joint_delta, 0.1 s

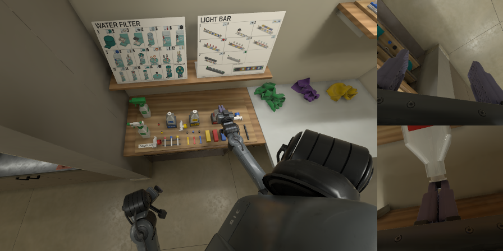R joints -23 -5 29 100 12 -9 11, 357 -561 1043, 67 -65 -35, 70 71 1, 7. L joints -10 7 -31 120 3 -107 29, 310 90 1077, 0 0 -100, 0 100 0, 94. Torso joints 704. Base. Head -50 65. Camera 199 -47 1815, 28 -33 -90, -77 -64 0

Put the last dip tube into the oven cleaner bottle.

R502501498493504502493493 B500500500
